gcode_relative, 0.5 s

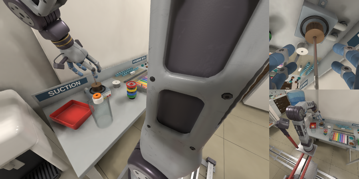R 738 -71 177, 18 -42 -89, 92 39 1, 66, tips 18 -41 147, 18 41 147, -18 40 146, -18 -41 147. Base. Camera 304 120 358, 51 -65 -57, -79 -61 0

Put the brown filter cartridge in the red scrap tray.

G91 G1 X7.6 Y-13.3 Z-72.6 A-0.6 B0.1 C4.7 S65.0
M100 (thumb) 0.0 1.2 0.0
M100 (middle) 0.0 -1.3 0.0
